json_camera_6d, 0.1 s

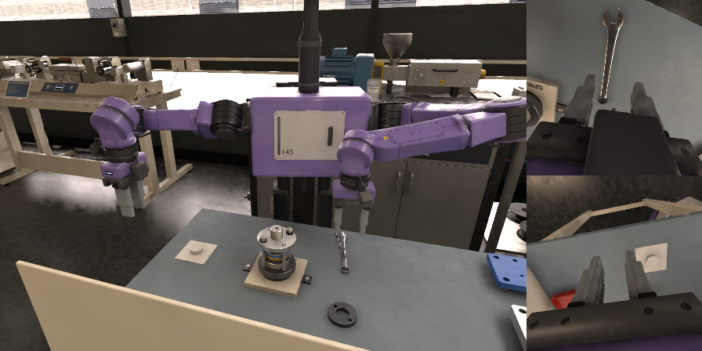R -303 74 788, 2 91 41, 32 -40 86, 30. L 219 132 853, 3 91 42, 99 5 -16, 50. Base. Camera 557, -2 -91 -41
{"right": {"position": [-0.303, 0.074, 0.788], "rotation": [-0.948, -0.113, 0.299, 0.319, -0.398, 0.860], "gripper": 0.030}, "left": {"position": [0.219, 0.132, 0.853], "rotation": [0.169, -0.414, 0.895, 0.985, 0.047, -0.165], "gripper": 0.050}, "base": [0.000, 0.000, 0.000]}

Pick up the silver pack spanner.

{"right": {"position": [-0.303, 0.074, 0.787], "rotation": [-0.947, -0.112, 0.300, 0.319, -0.398, 0.860], "gripper": 0.030}, "left": {"position": [0.218, 0.135, 0.855], "rotation": [0.169, -0.414, 0.894, 0.985, 0.047, -0.164], "gripper": 0.050}, "base": [0.000, 0.000, 0.000]}
